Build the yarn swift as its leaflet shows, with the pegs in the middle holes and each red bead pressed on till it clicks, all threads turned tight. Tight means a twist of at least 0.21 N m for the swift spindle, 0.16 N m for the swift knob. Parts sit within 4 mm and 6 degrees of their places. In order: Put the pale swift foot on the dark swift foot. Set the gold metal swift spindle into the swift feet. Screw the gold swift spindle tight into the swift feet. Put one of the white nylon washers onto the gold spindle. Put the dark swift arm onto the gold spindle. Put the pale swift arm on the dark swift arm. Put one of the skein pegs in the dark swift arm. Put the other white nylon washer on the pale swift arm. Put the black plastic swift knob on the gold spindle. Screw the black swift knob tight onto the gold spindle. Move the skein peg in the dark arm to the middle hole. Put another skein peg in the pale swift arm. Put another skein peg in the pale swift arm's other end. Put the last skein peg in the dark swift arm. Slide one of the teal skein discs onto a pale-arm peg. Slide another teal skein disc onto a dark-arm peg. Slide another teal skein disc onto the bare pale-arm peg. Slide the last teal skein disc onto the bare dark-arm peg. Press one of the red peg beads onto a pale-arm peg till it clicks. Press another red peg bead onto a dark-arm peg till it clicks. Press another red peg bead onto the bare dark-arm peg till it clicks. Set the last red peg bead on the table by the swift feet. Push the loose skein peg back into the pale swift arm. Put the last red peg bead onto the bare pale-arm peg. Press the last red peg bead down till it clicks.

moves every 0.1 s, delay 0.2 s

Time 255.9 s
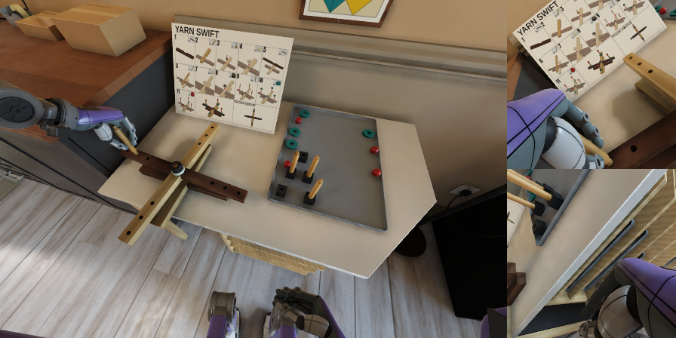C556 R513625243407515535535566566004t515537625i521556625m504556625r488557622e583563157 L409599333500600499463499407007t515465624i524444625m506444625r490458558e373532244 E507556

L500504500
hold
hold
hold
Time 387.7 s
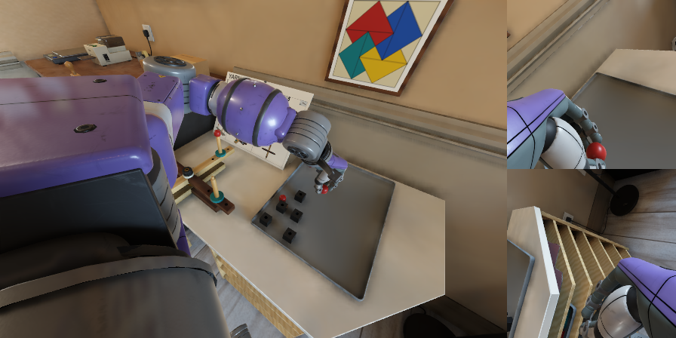C544 R517630223477515596574566508004t515537625i521556625m504556625r488557622e485568117 L542598330500600500411500455017t515470624i524438626m506439625r490457556e445537342 E563544

L449484511500519500500e441498466
L450485508499519501500e448500464
L449486506499520501500e455501463
L449487505499520501500e463501464
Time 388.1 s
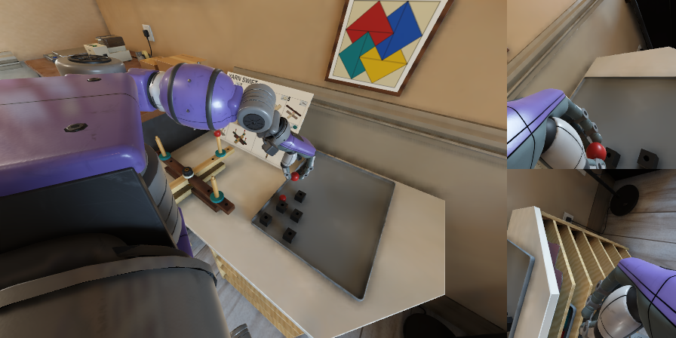C544 R517630223477515596574566508004t515537625i521556625m504556625r488557622e485568117 L524592334501600501402501478017t515470624i524438626m506439625r490457556e425535332 E563544

L448487503500520501500e466503463
L448488500500520501500i499505498m501503499e472506465
L448489499499520501500e477507468
L446490497499520501500e481507469
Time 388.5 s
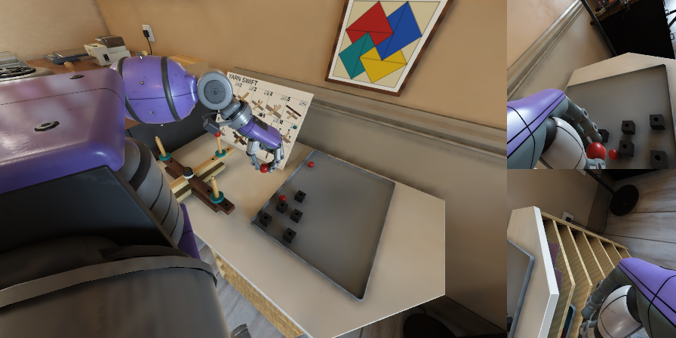C544 R517630223477515596574566508004t515537625i521556625m504556625r488557622e485568117 L500585336501600501400501509017t515470624i524438626m506439625r490457556e405537313 E563544

L449493496499519501500e486506474
L454496495499517501500e490506479
L463499495499514502500e492504483
L477503497499509502500
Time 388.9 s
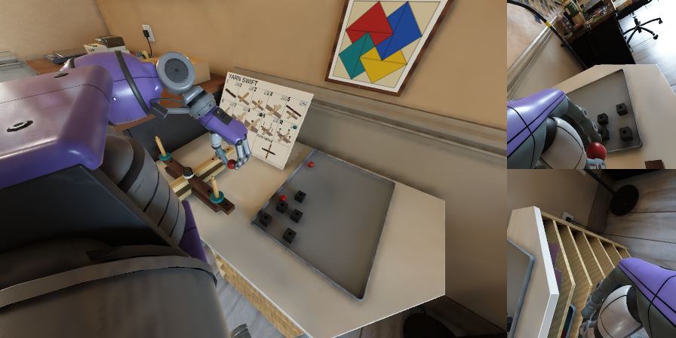C544 R517630223477515596574566508004t515537625i521556625m504556625r488557622e485569117 L482582335502600501405501532017t515470624i524438625m507439625r490457556e400540303 E563544

L488503498
L496501500499502501500
L498501500
L499501500
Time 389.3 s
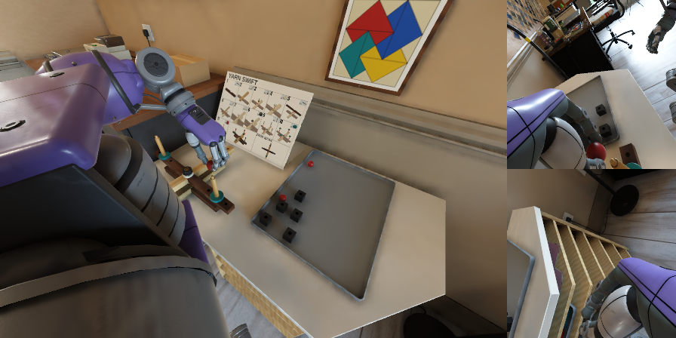C544 R517630223477515596574566508004t515537625i521556625m504556625r488557622e485568117 L471581333501600500411501545017t515470624i524438625m507439625r490457556e397540297 E563544

hold
hold
hold
L500503500
L500506499
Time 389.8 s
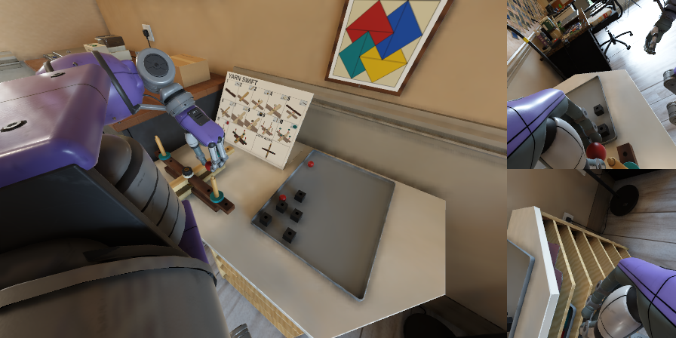C544 R517630223477515596574566508004t515537625i521556625m504556625r488557622e485568117 L470582333501600500411501546017t515470624i524438625m507439625r490457556e397540298 E563544

L500510498
L500513498
L500513499
L500511499t502491498
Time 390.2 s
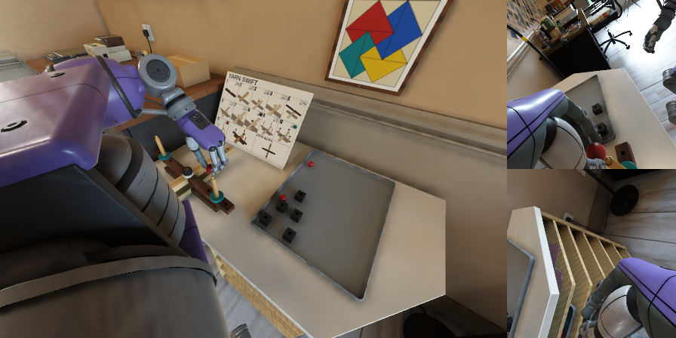C544 R517630223477515596574566508004t515537625i521556625m504556625r488557622e485568117 L470585332500600500411501546017t515470624i524438625m507439625r490457556e397541297 E563544

L500508500
L500506500
L500505500
L500504500
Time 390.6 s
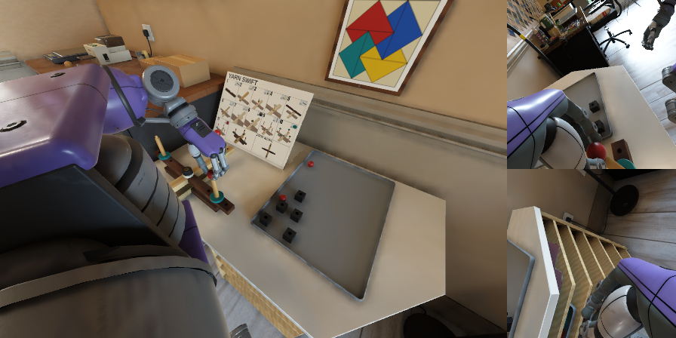C544 R517630223477515596574566508004t515537625i521556625m504556625r488557622e485568117 L470589332500600500411501546017t516470624i524438625m507439625r490457556e397541297 E563544

hold
hold
hold
hold
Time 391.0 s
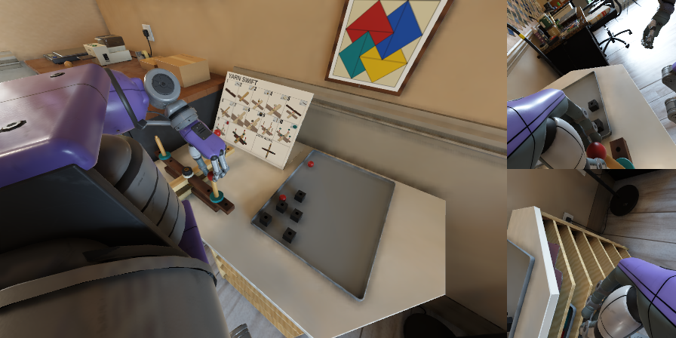C544 R517630223477515596574566508004t515537625i521556625m504556625r488557622e485568117 L470590332500600500411501546017t516470624i524438625m507439625r490457556e397541297 E563544

hold
Lt500495499i499503500m500502500
Lt500499500i500501500m500501500
Lt500501500i500499500m500499500
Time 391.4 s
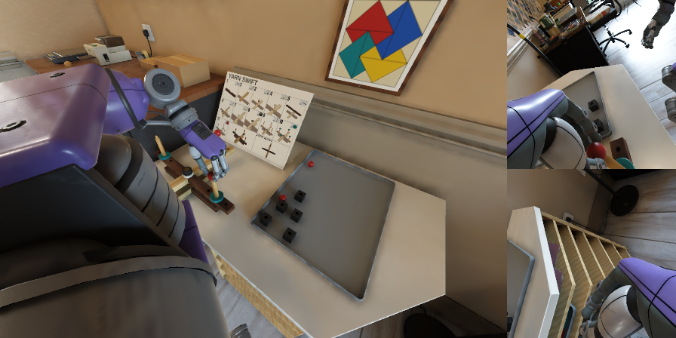C544 R517630223477515596574566508004t515537625i521556625m504556625r488557622e485568117 L470590332500600500411501546017t516470624i524437625m507438625r490457556e397541297 E563544

Lt500502500i500498500m500498500
Lt500502500i500497500m500497500
hold
Lm500497500r500501502
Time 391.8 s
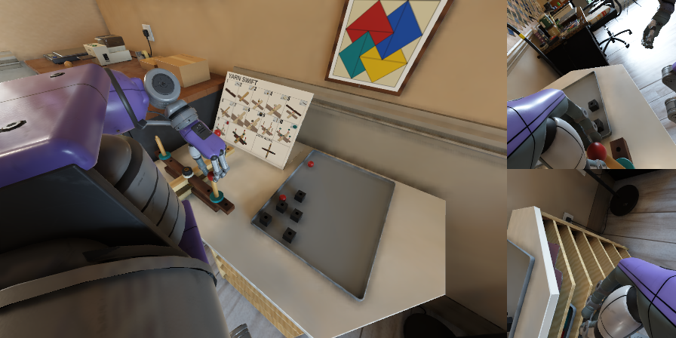C544 R517630223477515596574566508004t515537625i521556625m504556625r488557622e485568117 L470590332500600500411501546021t515472624i524436626m507437626r490457556e397541297 E563544

Lr500501505
Lr500503506
L500498500r500502506
L500495500r500501505
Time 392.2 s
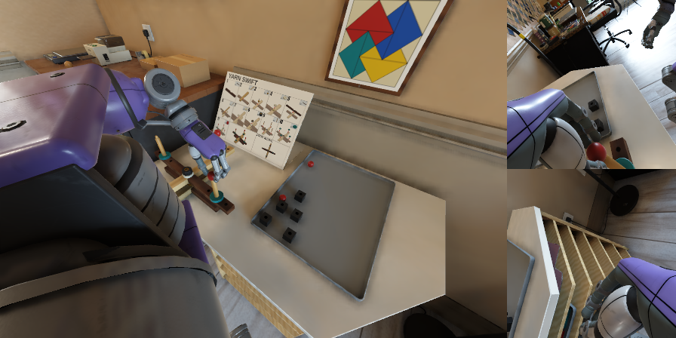C544 R517630223477515596574566508004t515537625i521556625m504556625r488557622e485568117 L470590332500600500411501546024t515473625i524434626m507434626r490458559e397541297 E563544

L500492500r500500504
L500491500t500494500i500506500m499506500
L500493500
L500496500e500502500
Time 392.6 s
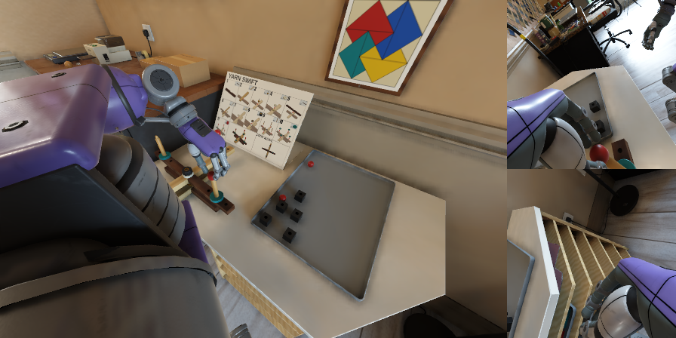C544 R517630223477515596574566508004t515537625i521556625m504556625r488557622e485568117 L470588332500600500411500546024t515473625i524434626m507434626r490460565e397541297 E563544

Lt500494499i499504499m500503499e501503501
Lt500499500i500500499m500501500
Li500499500
Lt499500500i500500501
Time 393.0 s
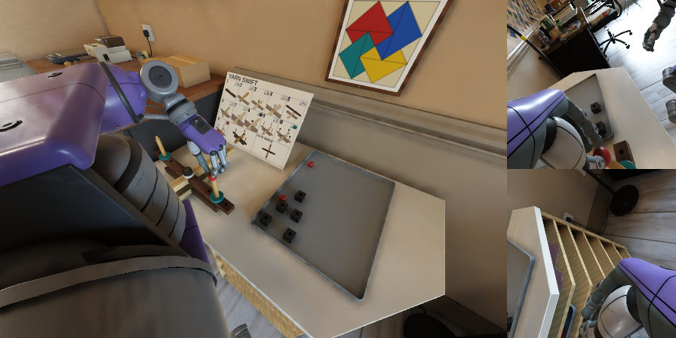C544 R517630223477515596574566508004t515537625i521556625m504556625r488557622e485568117 L470587332500600500411501546010t516466624i523441625m506440625r490460566e397542297 E563544

Lt500494499i500503500m500503499
Lt500498500i500502500m500502500
Lt500496499i500503499m500503499
L500501500t501490497i499506498m500506498r500499498
L500503500t500501500i500501500m500501500r500500501
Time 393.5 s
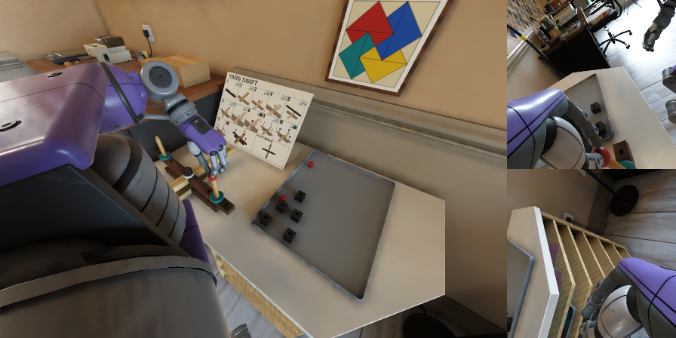C544 R517630223477515596574566508004t515537625i521556625m504556625r488557622e485568117 L470587332500600500411501546006t515463624i524442625m506442625r490460566e397542297 E563544

L500505500m500499501r500500501
L501506500t499506502i501497501
L501507499
L501507499
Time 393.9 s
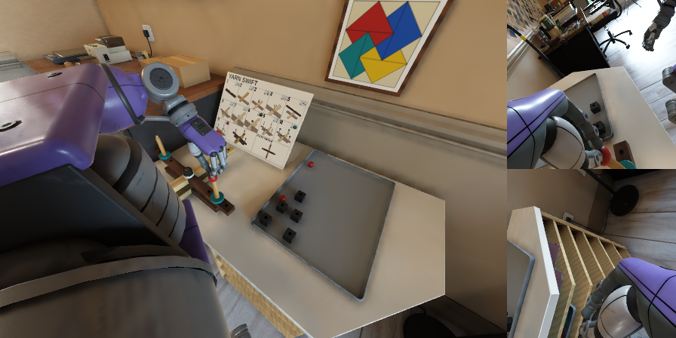C544 R517630223477515596574566508004t515537625i521556625m504556625r488557622e485568117 L470588332500600500411501546002t515461623i523444625m506444625r490460566e397542297 E563544

L500508499m501498500
L499510500m501498501
L499510501m501497501
L498511501i499499501
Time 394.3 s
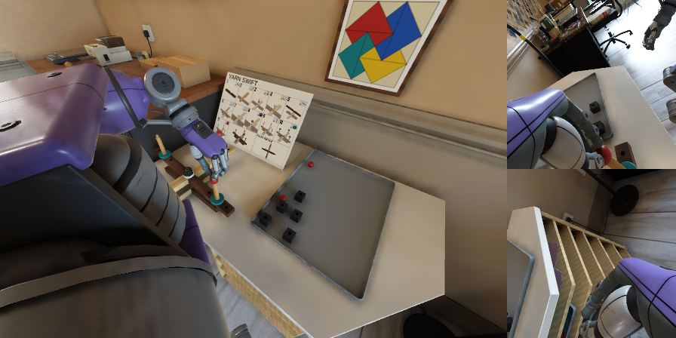C544 R517630223477515596574566508004t515537625i521556625m504556625r488557622e485568117 L471590332501600500411501546005t515464624i524443625m506444624r490460566e397542297 E563544

L498510501m500497503
Lm500496504
Lt501498500
Lm500495505
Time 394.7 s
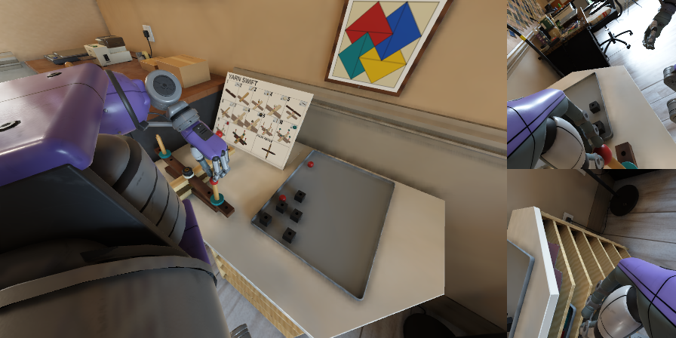C544 R517630223477515596574566508004t515537625i521556625m504556625r488557622e485569117 L471591332501600500411501546007t514465625i524443625m506444623r490460566e397542297 E563544

hold
L498510501t501498499m501494505
L498511501m501493505
Lt501497499m501493506
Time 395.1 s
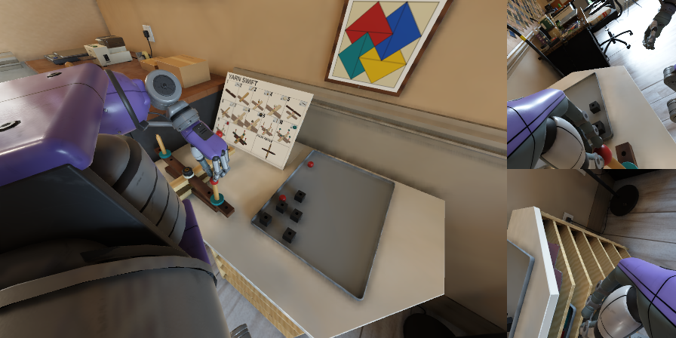C544 R517630223477515596574566508004t515537625i521556625m504556625r488557622e485569117 L471590332502600500411501546006t514465625i523443626m506445623r490460566e397542297 E563544

L497511501500500502500m501492506
Lt502497499i500501500m500499500
Lm499504497
Lt502496499
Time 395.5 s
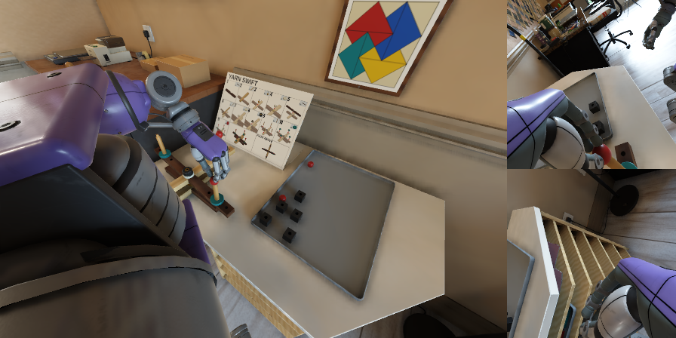C544 R517630223477515596574566508004t515537625i521556625m504556625r488557622e485569117 L471591332501600500411501546011t514465624i523441626m507438629r490460566e397542297 E563544

Li500502500m500503498
L498510502
L498511502t503495500
hold
Lt503494499i500503500
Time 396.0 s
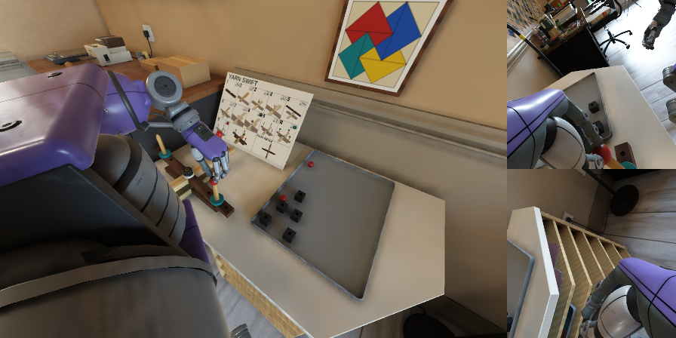C544 R517630223477515596574566508004t515537625i521556625m504556625r488557622e485568117 L471591332501600499411501546008t514465624i524442626m506442626r490460566e397542298 E563544

hold
hold
L497509502
L497506502t503493498
L497503502i499504499
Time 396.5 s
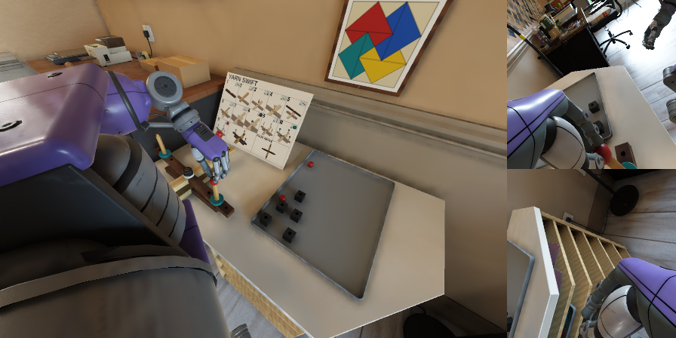C544 R517630223477515596574566508004t515537625i521556625m504556625r488557622e485569117 L471591332501600499411501546008t515465625i525442626m507442625r490460566e397542298 E563544

L497499502t502493498
L497496502i498505499
L498493501
L499486501i499503499e500500500
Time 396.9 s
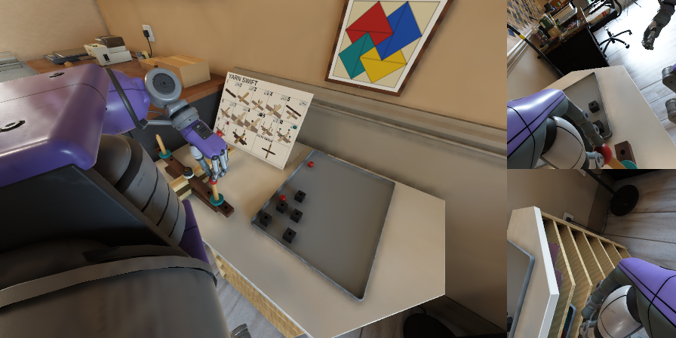C544 R517630223477515596574566508004t515537625i521556625m504556625r488557622e485568117 L470590332500600499411501546005t516462624i524442626m507442625r490460566e397542297 E563544

L500481500t500501500i500500499
L500480501t499504501i501498500
L500484500t498505502i501497501
L500490500t499504501
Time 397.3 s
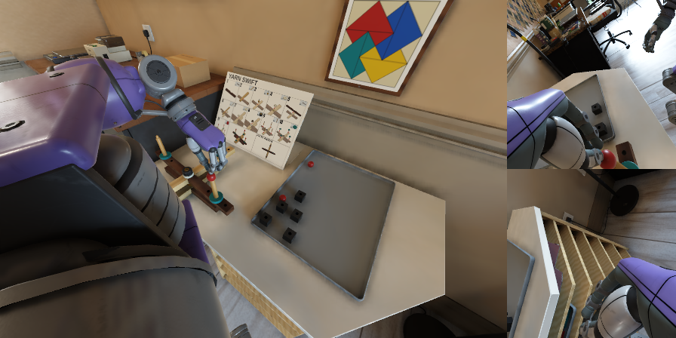C544 R517630223477515596574566508004t515537625i521556625m504556625r488557622e485568117 L470583332500600500411500546000t517459623i523445625m507442625r490460566e397541297 E563544

hold
hold
hold
L506502501500498500500t500503500i500498500m500498500
L515503502500495500500t500508500i500492500m500492500
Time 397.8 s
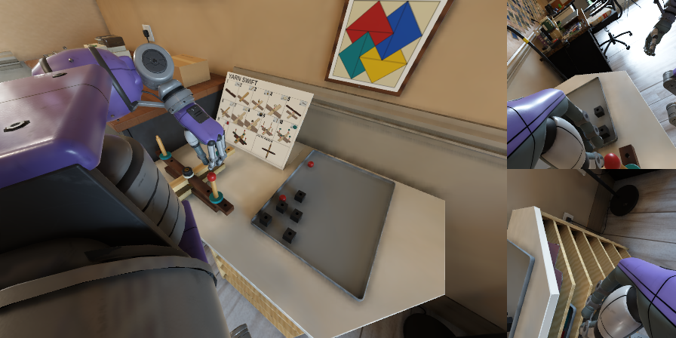C544 R517630223477515596574566508004t515537625i521556625m504556625r488557622e485568117 L470580332500600500411500546006t515464624i524443626m507442625r490460566e397540298 E563544

L527505504500491500500t500513500i500487500m500487500
L538506506500487500500t500512500i500487500m500488500e510499521
L546509508500483500500e513498526
L550510510501482499500e519494531
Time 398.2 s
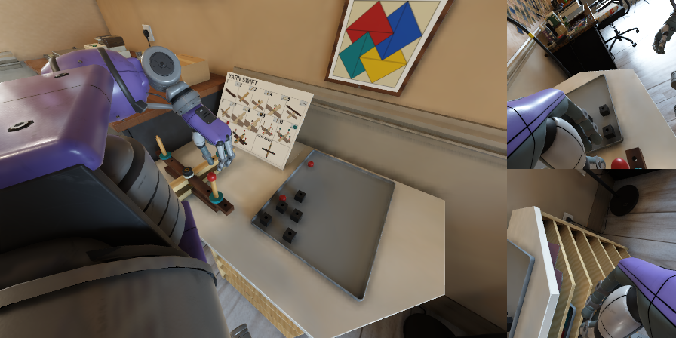C544 R517630223477515596574566508004t515537625i521556625m504556625r488557622e485568117 L476581333500600500408500540020t515470624i524436626m507435625r490460566e399539301 E563544

L550511513501482499500e520492532
L549512515500481499500e527494535
L548513518500481499500e530495535
L548515520501481499500e534496535
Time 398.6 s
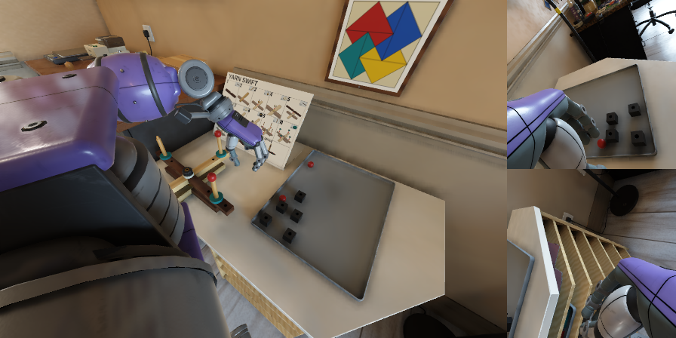C544 R517630223477515596574566508004t515537625i521556625m504556625r488557622e485569117 L496586337499600500401499516035t515478624i524428626m507428625r490460566e406537313 E563544

L546515522501481499500e536499533
L544516524501481499500
L543517527501481500500
L541519528501481500500
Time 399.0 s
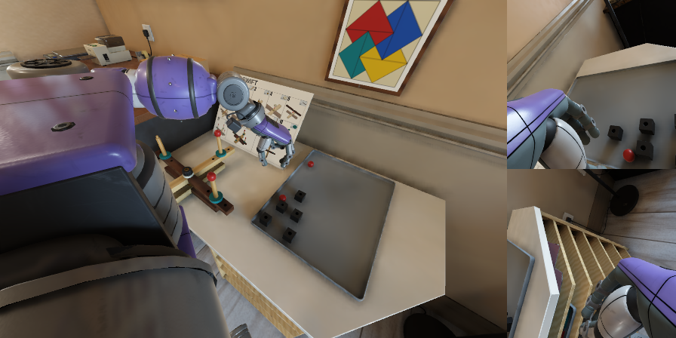C544 R517630223477515596574566508004t515537625i521556625m504556625r488557622e485568117 L515591345500600499400499490036t515478624i524427626m507428625r490460566e419535328 E563544

L540520531501481499500
L538520532501481499500
L537520535501481500500
L535521536501482500500
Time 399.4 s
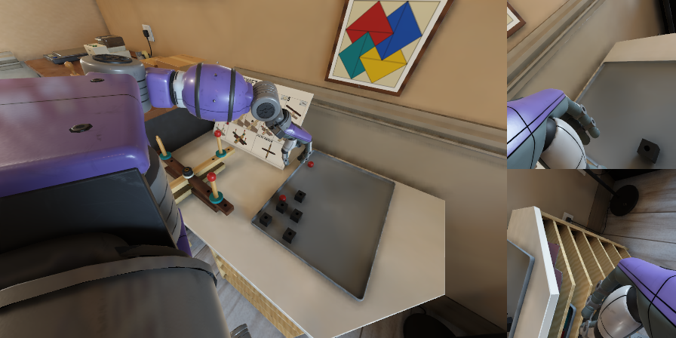C544 R517630223477515596574566508004t515537625i521556625m504556625r488557622e485568117 L532599356500600499407499464036t515478624i524427626m507428625r490460566e436536338 E563544

L533522538501482500500
L531522538501483500500e545507507
L527523536502484500500e542507504
L522521531502487499500e538508502
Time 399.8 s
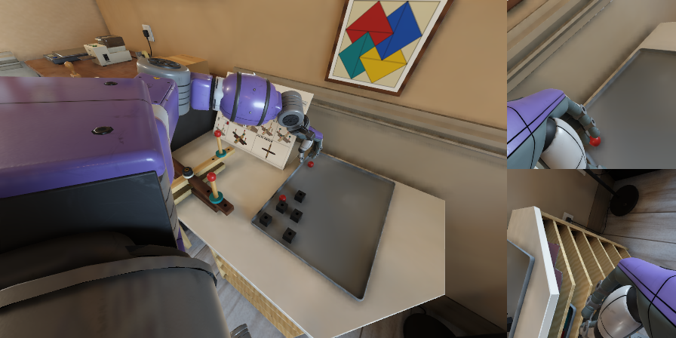C544 R517630223477515596574566508004t515537625i521556625m504556625r488557622e485568117 L546608371500600499419499442036t515478624i524427626m507428625r490460566e455540344 E563544

L514518522501491500500e527509500
L508512513501494500500
L502506506
L500502503
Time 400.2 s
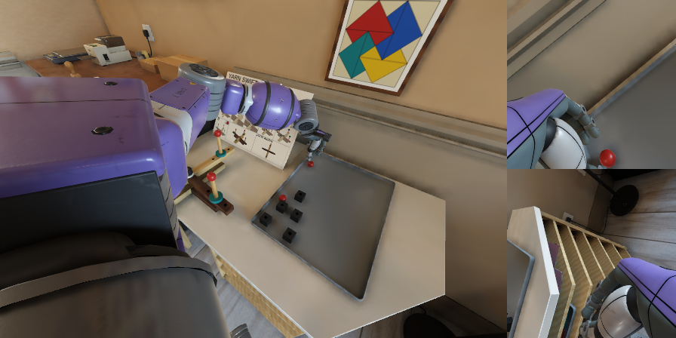C544 R517630223477515596574566508004t515537625i521556625m504556625r488557622e485568117 L556616383500600499430499428036t515478624i524427626m507428625r490460566e471542345 E563544

L500501502
hold
hold
hold
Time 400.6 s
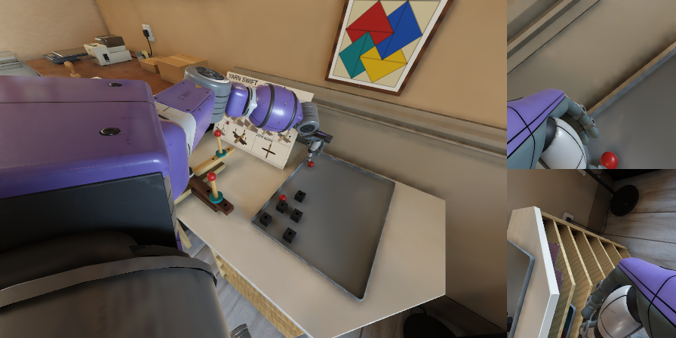C544 R517630223477515596574566508004t515537625i521556625m504556625r488557622e485568117 L557618384500600500432500426036t515478624i524427626m507428625r490460566e472543345 E563544

L500504500
L500509500
L500518500
L500523500t500498500i500503500m500502500
L500521500t500495499i499503499m500502499r500500499
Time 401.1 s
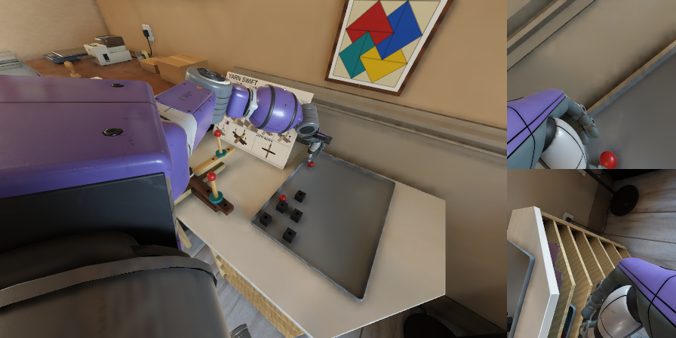C544 R517630223477515596574566508004t515537625i521556625m504556625r488557622e485568117 L557619385500600500432500426036t515478624i524427626m507428625r490460566e473544345 E563544

L500513500t500498500i500502500m500502500
L500506500
L500502500
Lr500500501
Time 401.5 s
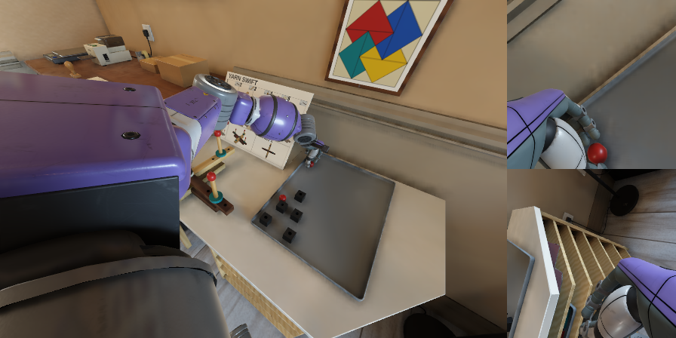C544 R517630223477515596574566508004t515537625i521556625m504556625r488557622e485568117 L557627385500600500432500426030t515475624i523430625m507430625r490460566e475548344 E563544

Lt500498500i500504500m500503500
Lt500496500i500506500m500505500
Lt500496500i500506500m500505500
Lt500496500i500506500m500505500
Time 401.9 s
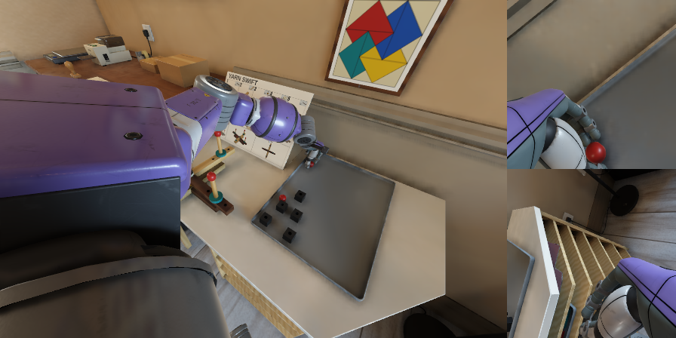C544 R517630223477515596574566508004t515537625i521556625m504556625r488557622e485568117 L557628385500600500432500426027t515474624i524433626m507433625r490460566e475548344 E563544

Lt500496500i500506500m500505500
Lt500496500i500507500m500505500
Lt500501500i499501499m500505500
Lt500496499i499504499m500501499r500500499
